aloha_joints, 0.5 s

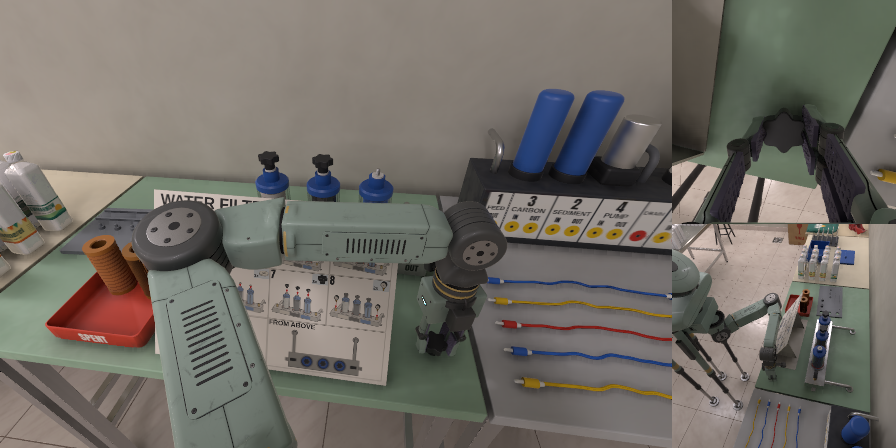R joints -36 100 84 127 79 89 -99, 559 -183 36, 0 0 -100, 14 -99 0, 37. Torso joints 601. Base. Camera 243 -1 544, 79 -1 -61, -1 -100 0
[-0.624, 1.740, 1.470, 2.216, 1.376, 1.548, -1.736, 0.30, 0.601, 0.000, 0.000, 0.000]

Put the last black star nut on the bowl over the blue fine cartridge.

[-0.624, 1.865, 1.232, 2.103, 1.145, 1.697, -1.695, 0.22, 0.600, 0.000, 0.000, 0.000]
